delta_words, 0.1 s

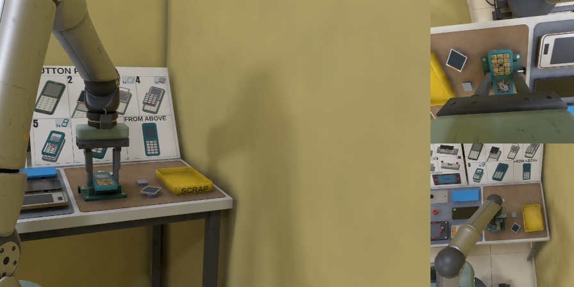R -244 327 1013, 0 100 0, -92 0 -40, 47. Camera 369, 1 23 97, 100 -5 0

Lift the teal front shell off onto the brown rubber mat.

R up 7 close 10
